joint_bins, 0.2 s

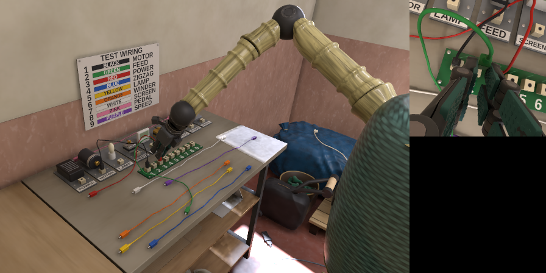R joints 120 25 41 106 -107 -48 97, 832 -126 97, 49 -9 -87, -19 -98 0, 12. Torso joints 680. Base. Camera 239 750 773, 36 -79 -50, -89 -46 7

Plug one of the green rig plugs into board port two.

124 125 126 126 124 128 134 0 128 128 128 128
